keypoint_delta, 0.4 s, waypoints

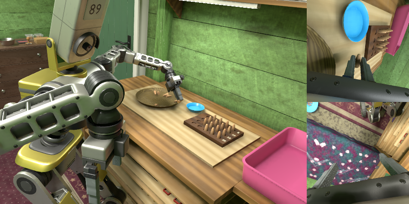R -79 382 399, 0 100 0, 23 0 97, 110. L 183 555 1208, 39 67 -63, 26 -74 -62, 15. Base. Camera 636, 3 43 90, 100 -6 0

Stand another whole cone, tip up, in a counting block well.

R500501500 L527515442486477477526463475
